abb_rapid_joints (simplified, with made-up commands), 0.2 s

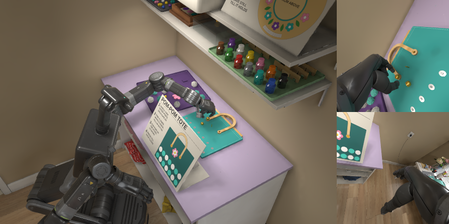R joints 58 111 17 123 118 -94 37, 320 -346 1043, 0 0 -100, 100 0 0, 96, tips 15 -12 123, 21 106 124, 4 106 125, -13 107 122, -28 104 102. L joints 119 45 -85 95 60 -96 53, 633 280 882, -6 26 -96, -97 -23 0, 15, tips 15 -26 124, 15 -69 125, 6 -43 74, -10 -40 66, -22 -39 59. Torso joints 101. Base. Camera 514 -955 2060, -6 73 -68, 100 6 -3
T_ROB_R: MoveAbsJ [57.5,111.1,16.9,123.2,118.4,-94.1,36.8], v10, fine, tool0;
T_ROB_R: g_MoveTo 96.0;
T_ROB_R: Set_thumb [14.9,-12.0,123.1];
T_ROB_R: Set_index [21.1,105.6,124.2];
T_ROB_R: Set_middle [3.9,106.3,125.3];
T_ROB_R: Set_ring [-12.6,106.7,121.6];
T_ROB_R: Set_little [-28.2,104.4,102.2];
T_ROB_L: MoveAbsJ [119.1,44.6,-85.0,94.6,59.5,-95.6,53.5], v10, fine, tool0;
T_ROB_L: g_MoveTo 15.1;
T_ROB_L: Set_thumb [14.9,-25.8,123.9];
T_ROB_L: Set_index [15.3,-68.5,125.1];
T_ROB_L: Set_middle [6.1,-43.3,74.0];
T_ROB_L: Set_ring [-10.2,-39.9,66.2];
T_ROB_L: Set_little [-21.6,-38.9,59.3];
Set_torso [101.0];
Set_base [0.0,0.0,0.0];

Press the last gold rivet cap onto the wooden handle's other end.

T_ROB_R: MoveAbsJ [57.6,110.9,16.7,123.4,118.2,-94.0,36.9], v10, fine, tool0;
T_ROB_L: MoveAbsJ [121.3,39.0,-90.7,92.3,56.3,-99.9,51.2], v150, fine, tool0;
T_ROB_L: g_MoveTo 15.3;
T_ROB_L: Set_thumb [14.7,-26.4,123.9];
T_ROB_L: Set_index [15.3,-67.8,125.1];
T_ROB_L: Set_middle [5.7,-43.6,73.7];
T_ROB_L: Set_ring [-10.2,-39.9,66.4];
T_ROB_L: Set_little [-21.4,-39.0,59.2];
Set_torso [102.0];
Set_base [0.1,-0.1,0.0];
